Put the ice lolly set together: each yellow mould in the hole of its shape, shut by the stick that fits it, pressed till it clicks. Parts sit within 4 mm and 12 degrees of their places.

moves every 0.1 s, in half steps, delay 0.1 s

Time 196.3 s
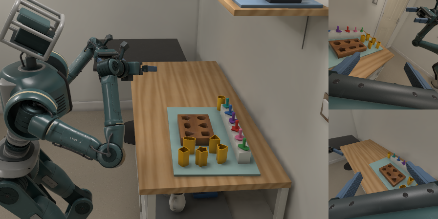C527 R483645624552532579586476454110e461690537 L451675703558525422424483438110e369715733

hold
R500496500 L500496500
R500486500e500486500 L500486500e500486500
R500470500e500470500 L500472500e500470498
R500458500e500458500 L500458500e500458500
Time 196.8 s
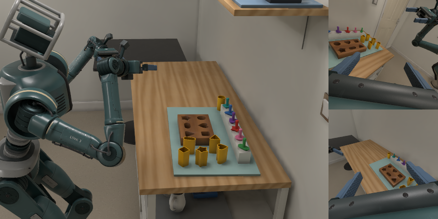C527 R483644624552532579586476454110e461688537 L451673703558525422424483438110e369714733

R500448500e504450502 L500448500e502452504
R500448500e504450502 L500448500e502452504
R500452500e502452500 L500452500e502454502
R500458500e500458500 L500456500e500458500
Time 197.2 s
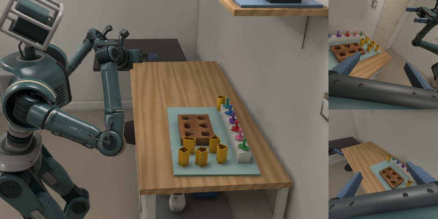C527 R483633624552532579586476454110e461678538 L451662703558525422424483437110e369705733

R500460500e500458500 L500458500e500458500
R500460500e500460500 L500460500e500460498
R500458500e500458500 L500460500e500458500
R500458500e500458500 L500460500e500458500
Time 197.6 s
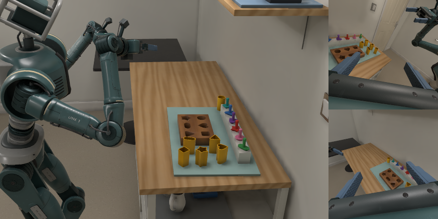C527 R483624624552532579586476454110e461669538 L451653703558525422424483437110e369696734

R500460500e500460500 L500460500e500460500
R500462500e498462500 L500462500e500460498
R500468500e496466498 L500466500e497464494
R500478500e494476495 L500478500e495472493
